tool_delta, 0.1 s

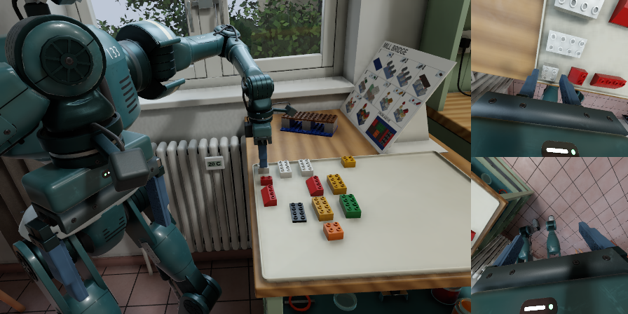R -148 239 253, 0 100 0, -53 0 -85, 110. L 42 419 760, 0 100 0, -1 0 -100, 42. Base. Camera 1315, -4 47 88, 100 9 0

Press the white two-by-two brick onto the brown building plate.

L500500513500500500500 B500500500
